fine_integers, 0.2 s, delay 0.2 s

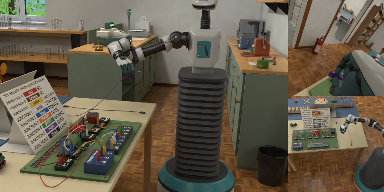R 519 -381 1010, 16 33 -93, 80 51 32, 0, tips 17 35 106, 19 56 107, 7 45 63, -10 43 56, -22 41 51. Base. Camera 2334 17 1416, -95 -17 -26, -18 98 2
51889,-38132,100972,-14405,-27207,-5824,0,1728,3546,10594,1904,5575,10738,663,4496,6261,-1012,4272,5582,-2173,4147,5081,0,0,0

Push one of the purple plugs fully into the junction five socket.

51674,-41168,110638,-11251,-29806,-6374,20,1888,4233,10287,2004,4875,10338,665,4499,6254,-1025,4297,5551,-2096,4063,5151,19,1,-1
